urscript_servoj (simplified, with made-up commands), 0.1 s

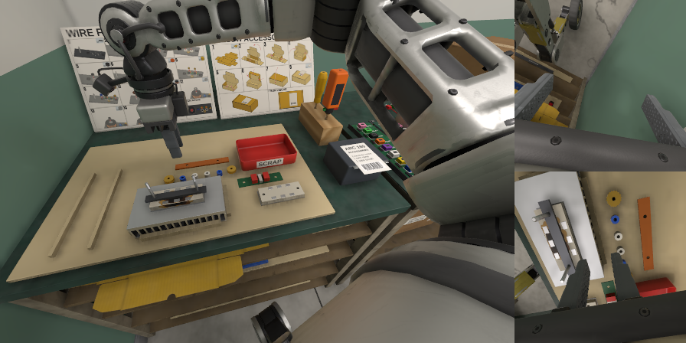R joints 113 17 -110 80 -67 82 -15, 490 -59 151, 1 0 -100, 95 -30 1, 28. L joints 131 -2 47 142 33 79 29, 20 375 246, 0 0 -100, 0 100 0, 110. Torso joints 282. Base. Head -30 45. Camera 110 -41 408, 61 -36 -70, -51 -86 0
right: servoj([1.9650, 0.2982, -1.9125, 1.4000, -1.1633, 1.4281, -0.2574])
right: rq_move(191)
left: servoj([2.2950, -0.0348, 0.8159, 2.4748, 0.5702, 1.3770, 0.5085])
left: rq_move(0)
set_torso([0.282])
set_base([0.000, 0.000, 0.0000])
set_head([-0.5313, 0.7806])

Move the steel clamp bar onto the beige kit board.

right: servoj([1.9954, 0.2849, -1.8918, 1.5329, -1.1529, 1.4051, -0.1187])
